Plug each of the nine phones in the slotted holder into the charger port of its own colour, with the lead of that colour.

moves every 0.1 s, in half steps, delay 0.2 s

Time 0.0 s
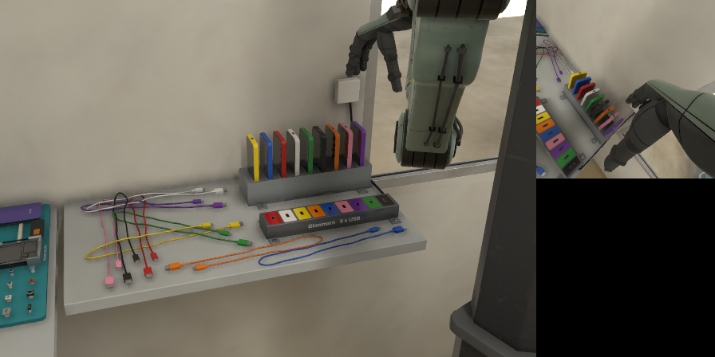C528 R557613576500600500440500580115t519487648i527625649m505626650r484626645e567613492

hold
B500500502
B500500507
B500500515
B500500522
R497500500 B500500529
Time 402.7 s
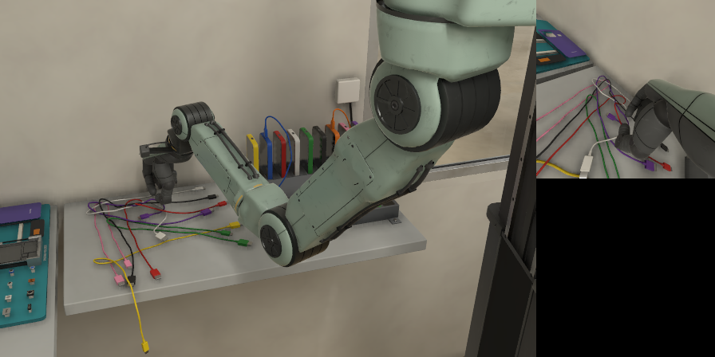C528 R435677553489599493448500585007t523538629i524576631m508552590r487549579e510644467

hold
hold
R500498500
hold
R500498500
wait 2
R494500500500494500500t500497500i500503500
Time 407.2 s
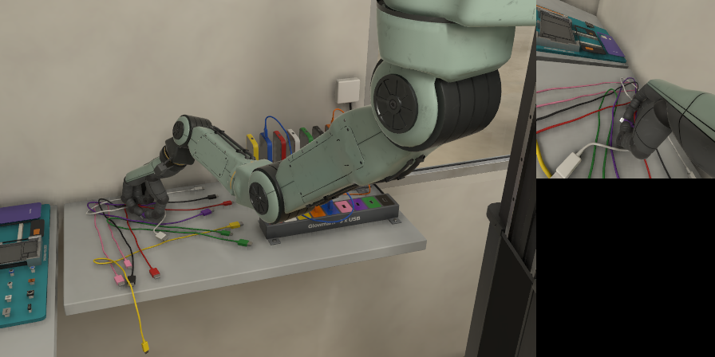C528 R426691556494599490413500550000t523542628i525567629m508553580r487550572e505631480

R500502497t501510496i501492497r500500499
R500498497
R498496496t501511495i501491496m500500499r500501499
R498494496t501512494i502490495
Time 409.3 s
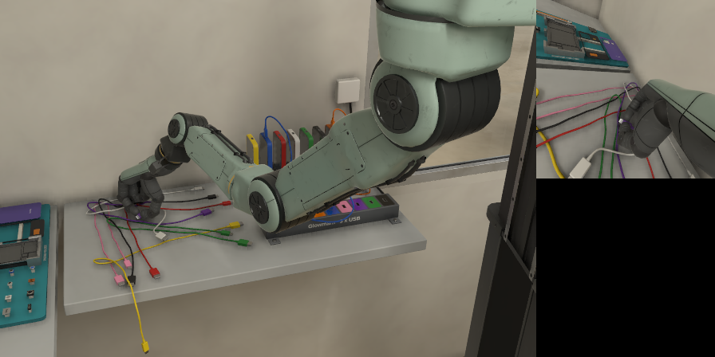C528 R424688551494599490413500550000t521542631i525565630m508554576r487552567e505634477

R494494486499498499500
R494496489
R495498493
R498500496
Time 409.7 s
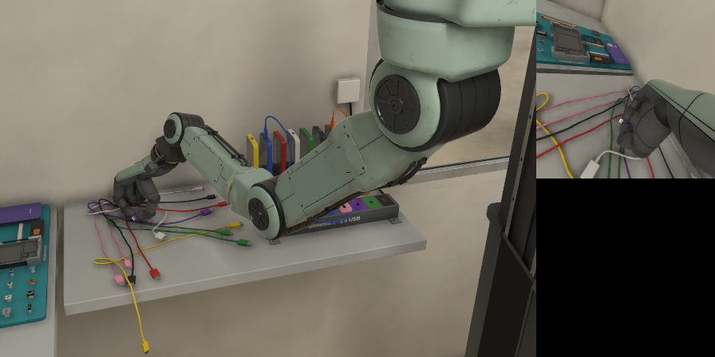C528 R422687548494599489413500549000t521542631i525565630m508554576r487552567e505635474

hold
hold
R505498497500494500500
R508496494500484500500
R515496489500472500500
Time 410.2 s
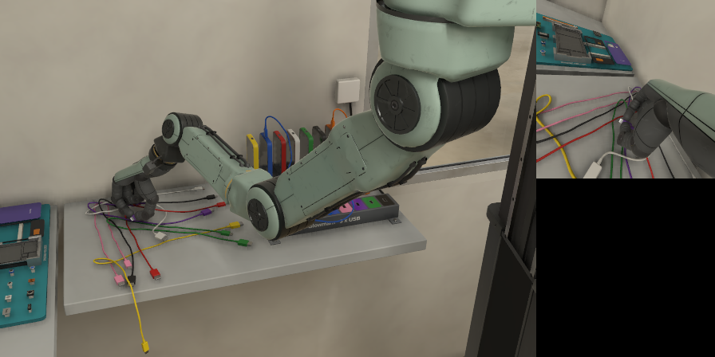C528 R422687547494599489413500549000t521542631i525565630m508554576r487552567e505636474

R523496486500460500500
R533494484499448501500
R539492481499440501500
R533494478500446500500
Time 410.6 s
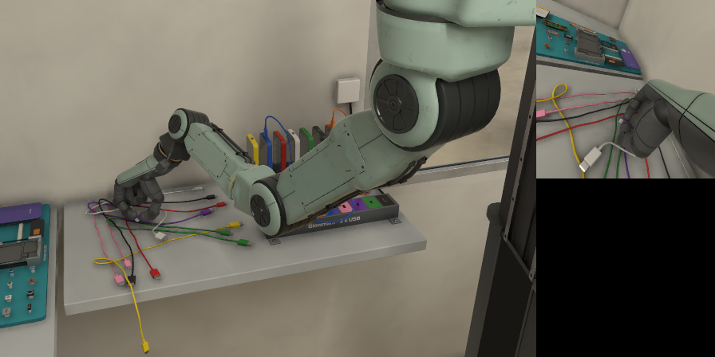C528 R425686545497599489405501530000t521542631i525565630m508554576r487552567e506634476

R521494479500458500500
R504492477
R486490480499504499500
R465488482501524499500
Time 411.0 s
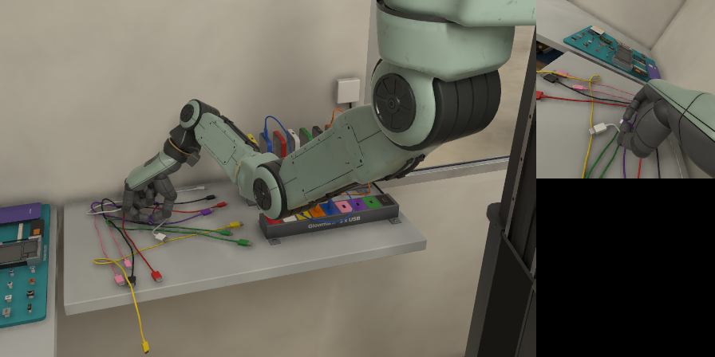C528 R432685540501599489400500491000t521542631i525565630m508554576r487552567e507630482

R451484486504540498500
R442480494507546498500
R441478501510544498500
R444472509513536498500
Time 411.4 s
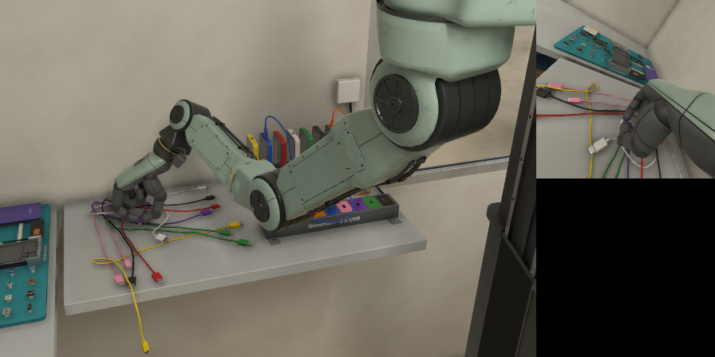C528 R426682537500599490400501506000t521542631i525565630m508554576r487552567e505634476

R450470517515530498500
R459464525515520498500
R469460529517510496500
R479456535515502495500
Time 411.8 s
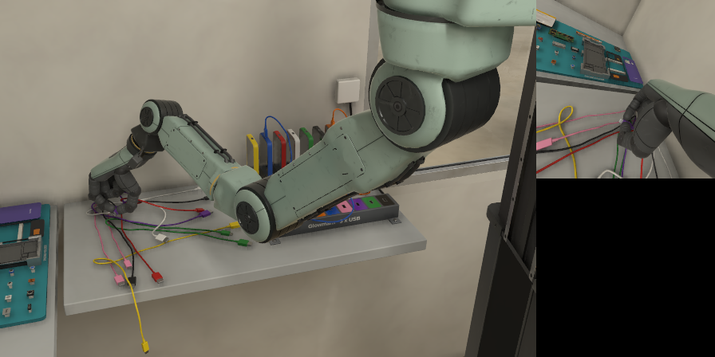C528 R413677539500600498406501534000t521542631i525565630m508554576r487552567e499634471

R487454539515494495500
R494454543518488495500
R501456544518484495500
R507460544517480496500
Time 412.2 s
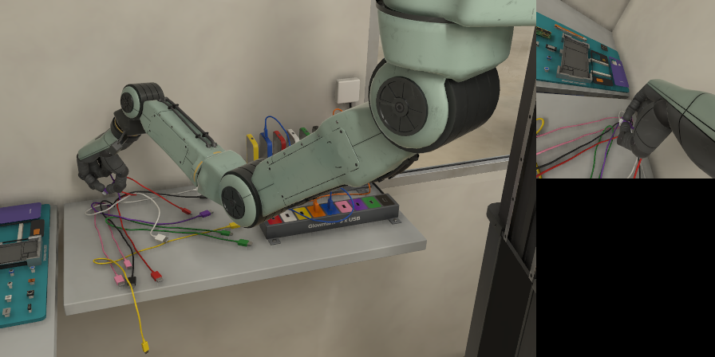C528 R408667547504599509407500537000t521542631i525565630m508554576r487552567e493628474

R512466543517476496500
R519476539515474498500
R519482533513474498500
R517490523507480498500
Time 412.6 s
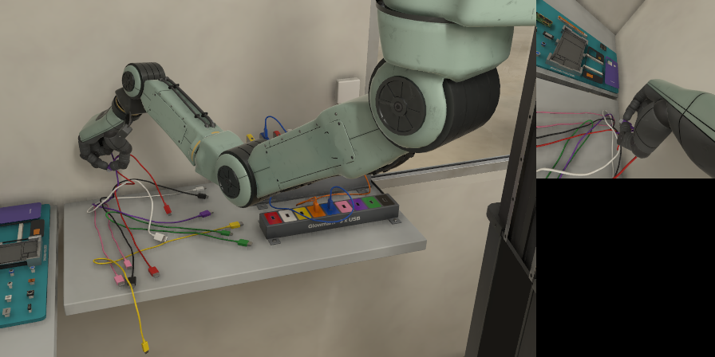C528 R410658558505597523402500522000t521542631i525565630m508554576r487552567e492621479

R511492515506488500500
R505496507503494500500
hold
R501500499
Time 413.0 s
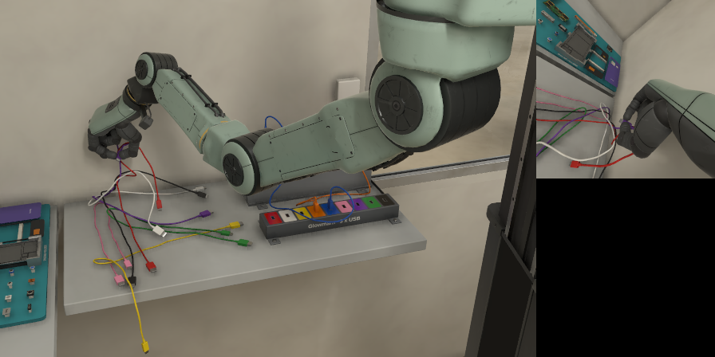C528 R413655564502595531400500507000t521542631i525565630m508554576r487552567e494619483

hold
hold
hold
hold
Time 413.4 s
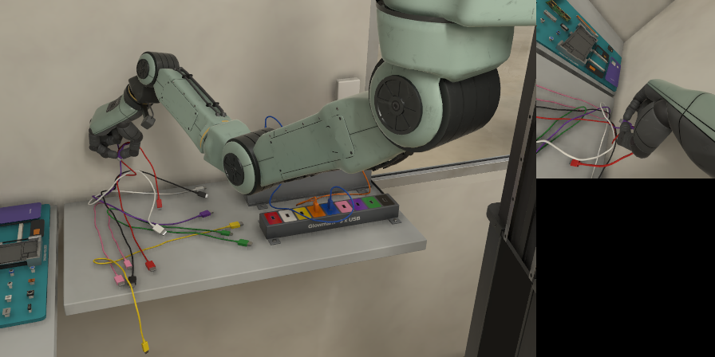C528 R413656564502595531400500506000t521542631i525565630m508554576r487552567e495619483

hold
hold
hold
R500500497496504502500
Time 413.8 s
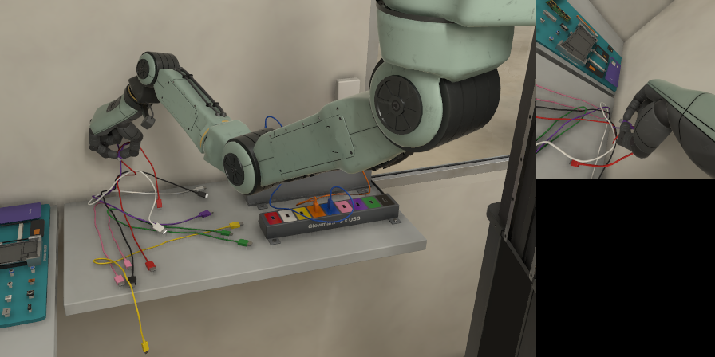C528 R413656564502595531400500506000t521542631i525565630m508554576r487552567e495619483

R500500494490510502500
R502504491480520504500
R505508486472528507500
R507512480464534511500
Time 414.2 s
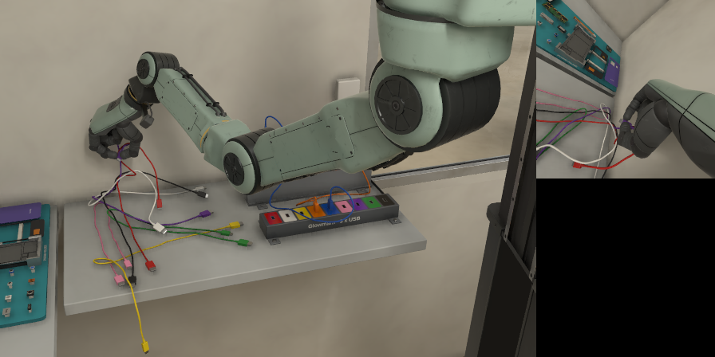C528 R413656563502596527400499510000t521542631i525565630m508554576r487552567e495618484

R507514477458538514500
R508516475454540518500
R508514475453538520500
R507512480459532519500
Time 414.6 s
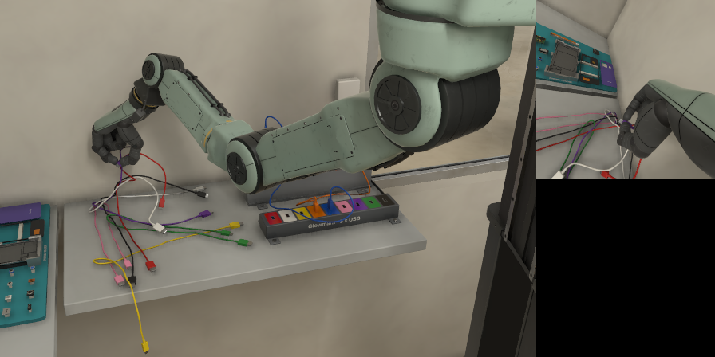C528 R414658558498600501406498535000t521542631i525565630m508554576r487552567e496619484

R506512481468526517500
R503508487478518513500
R502504491488510508500
R501500496493504505500
